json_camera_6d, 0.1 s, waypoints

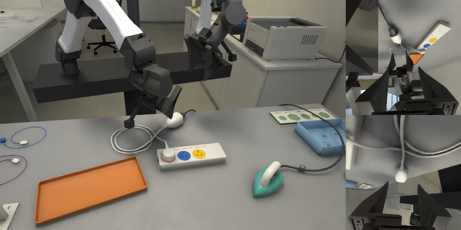R -38 -8 742, 43 34 84, -76 -37 54, 75. L 86 -141 718, -60 79 8, 57 50 -66, 75. Camera 505, 4 -82 -57
{"right": {"position": [-0.038, -0.008, 0.742], "rotation": [-0.494, 0.864, -0.100, -0.758, -0.371, 0.536], "gripper": 0.075}, "left": {"position": [0.086, -0.141, 0.718], "rotation": [0.563, 0.350, 0.749, 0.567, 0.496, -0.658], "gripper": 0.075}}

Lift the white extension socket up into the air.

{"right": {"position": [-0.036, -0.007, 0.747], "rotation": [-0.494, 0.864, -0.100, -0.758, -0.372, 0.536], "gripper": 0.075}, "left": {"position": [0.087, -0.141, 0.719], "rotation": [0.561, 0.343, 0.753, 0.574, 0.494, -0.653], "gripper": 0.075}}
